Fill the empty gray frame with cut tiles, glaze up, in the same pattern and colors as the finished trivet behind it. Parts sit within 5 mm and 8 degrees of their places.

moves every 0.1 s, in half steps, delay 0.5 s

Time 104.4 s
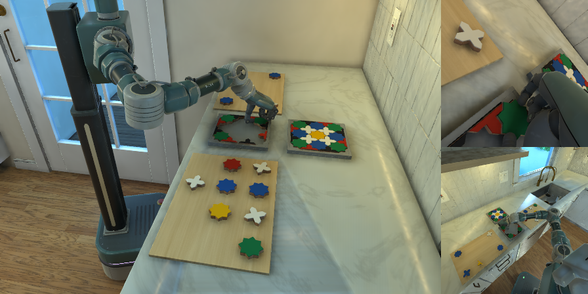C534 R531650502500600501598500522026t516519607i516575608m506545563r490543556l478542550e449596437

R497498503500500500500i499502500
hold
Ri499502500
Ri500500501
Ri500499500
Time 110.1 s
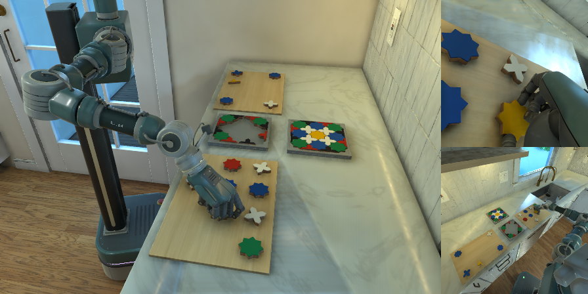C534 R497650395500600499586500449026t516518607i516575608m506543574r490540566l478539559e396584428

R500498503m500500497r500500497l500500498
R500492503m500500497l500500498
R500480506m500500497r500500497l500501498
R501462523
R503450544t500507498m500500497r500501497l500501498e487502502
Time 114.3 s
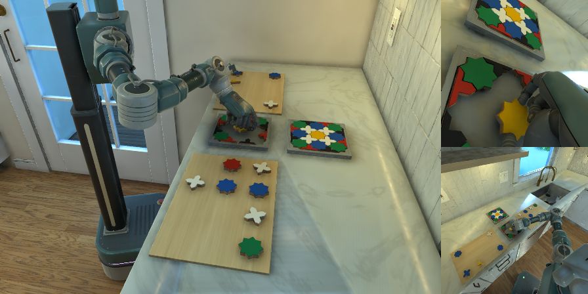C534 R514650491500600500585500448026t516519607i516575608m506545563r490542556l478542551e445595435

Rt499498501i500502500
Rt500499501
Rt500499500m500499505r500498502l500499501
Rm500499506r500499506l501498505
Rm500500506r500499505l500499504
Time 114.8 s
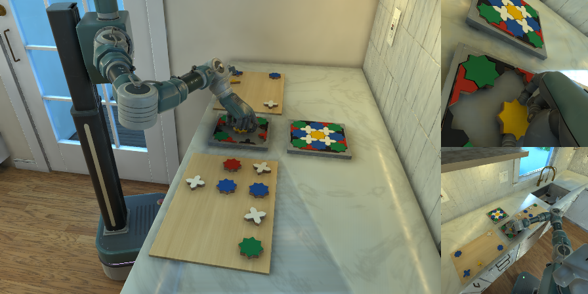C534 R514651491500600500585500448028t516518607i516576608m506545563r490542556l478542551e445595435

Rm500500506l500500505
Rm500499505r500500502l500499504
Rm500499504r500500502l501499504
Rr500500502
Rr500500502
Rr500500502
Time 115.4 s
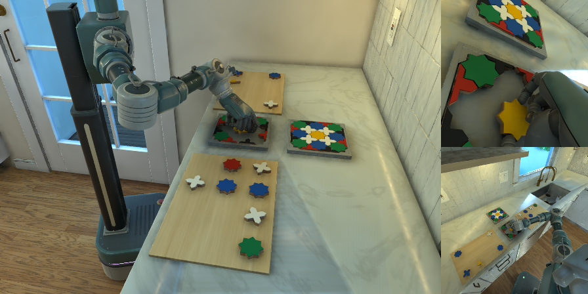C534 R514651491500600500585500448030t516516607i516578608m506544568r490540561l478540554e445595435

Rr500500502
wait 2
R496488502
R496476499i500501500
R496458480
R497450459
R497454438
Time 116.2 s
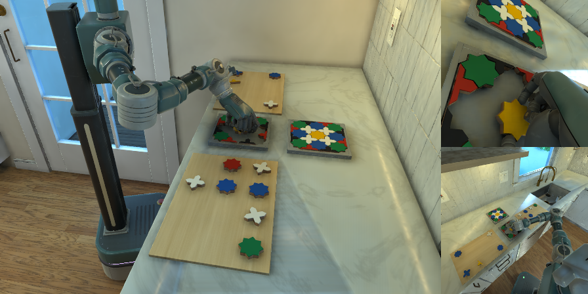C534 R514651491500600500585500448030t516516607i516578608m506543574r490540565l479539559e445595435

R498466425499502501500
R497480408
R499488397499502499500
R498494390499502499500
R498496390500502500500
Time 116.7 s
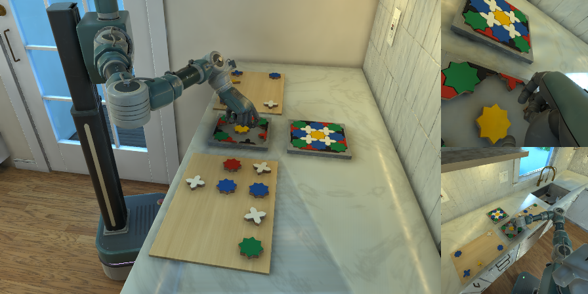C534 R514642485500600501585500448030t516516607i516579608m506543574r490540566l479539559e441593433

R498498390500502500500
R498498390
R498500390499504499500e460494496
R498498390e469500499
R498498390
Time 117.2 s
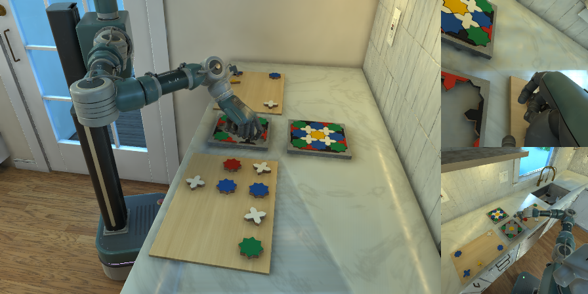C534 R514639458500600500584500446030t516516607i516579608m506543574r490540566l479539559e423589428

R498500390500502500500
R499498388
R501500390499502499500
R499500391499502499500
R499500391
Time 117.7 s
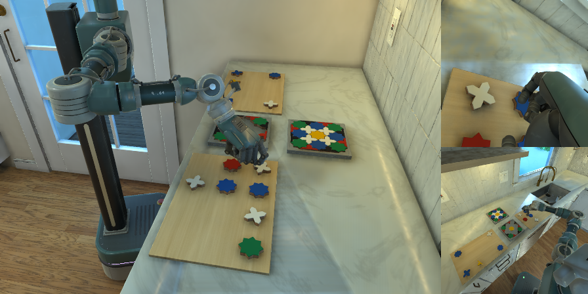C534 R514638428500600500583500444030t516516607i516579608m506543574r490540566l479539559e411586427

R498500390499502499500
R498504393
R500508405499502499500
R499512421
R499516442500502500500
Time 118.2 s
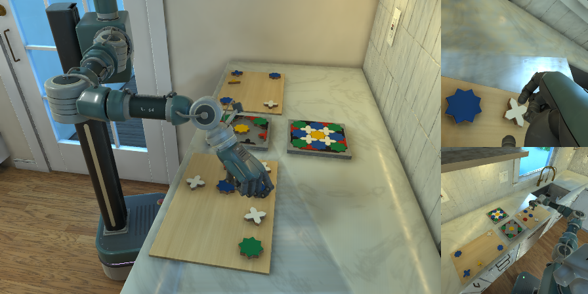C534 R514639398500600500582500443030t516516607i516579608m506543574r490540566l479539559e410586427

R498516460
R499514480
R497510494
hold
hold
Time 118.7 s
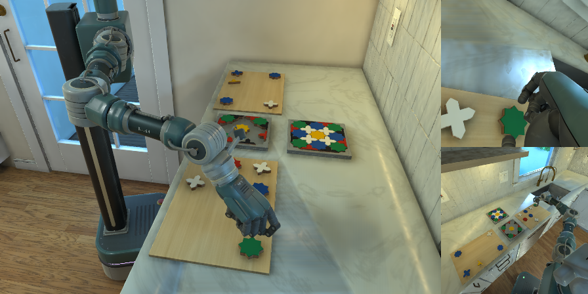C534 R513641372500600500581499442030t516516607i516579608m506543574r490540566l479539559e419588427

hold
hold
hold
hold
hold
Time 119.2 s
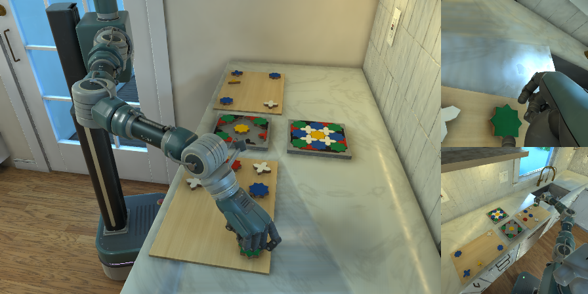C534 R513644368500600499581500441030t516516607i516579608m506543574r490540566l479539559e423589428

R499508504
R500520503499500501500
R500524503
R497520503t500502500i500497500
R497512503t500505500i500495500
R496506504
Rt501505500i501495500
R497500503t500501499i500498499
Rt500503498i501496498m500500498r500500498l500500498
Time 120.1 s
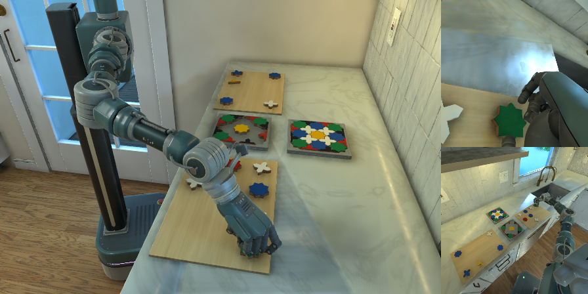C534 R514648368500600499581500441030t516516607i516579608m506543574r490540566l479539559e424589428

Rt500506498i501494498m500500497r500500497l501500497
Rm500500497
Rm500500497r500500497l501501497
Rm500500497r500500497
R497490503m500500497l500500498
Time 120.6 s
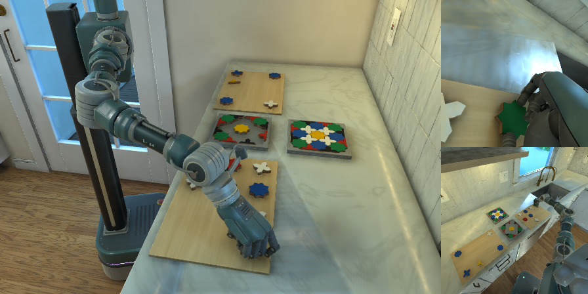C534 R514650368500600499581500441025t516519607i516575608m506543574r490540566l479539559e425590428

R497480506m500500497r500500497l500500498
R500462524
R501452544m500500497r500501497l500501498
R502454564
R504468579
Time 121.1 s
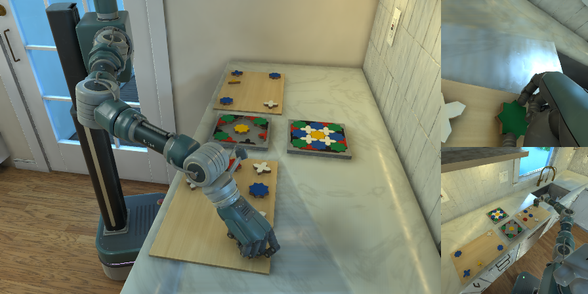C534 R514650368500600499581500441025t516519607i516575607m506544569r490540561l479540555e425590428

R507480593500498500500m500501498r499501499l500501499
R508488604e479500497
R509494611500498500500e487504496
R509496611r500501499
R511498610503496500500
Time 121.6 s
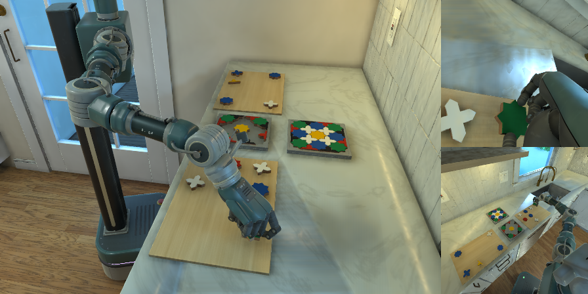C534 R514642376500600499581500441025t516519607i516575608m506544565r491541557l479540552e419588427

R508500610
R509498611
R509496611500498500500
R511498610
R509498609500496500500
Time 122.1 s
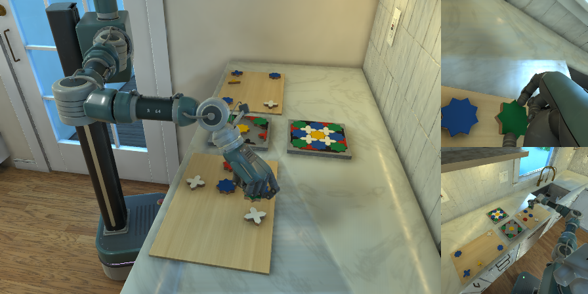C534 R518639402500600499582499442026t516519607i516575608m506545563r490542556l478541551e414587427

R509500611
R509500611
R511502610501498501500
R511506607
R507512596500498500500
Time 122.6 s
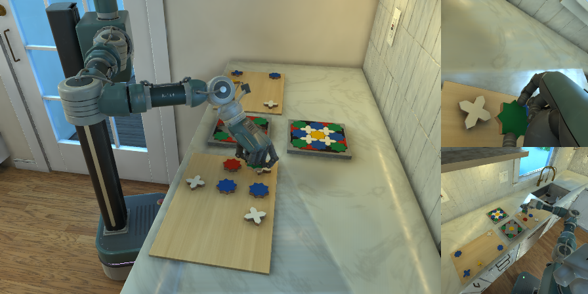C534 R521639431500600499583500444026t516519607i516575608m506545563r490542556l478541551e418587427

R505516580500498500500
R503518559
R502520542e526502507
R500516524
R499510510
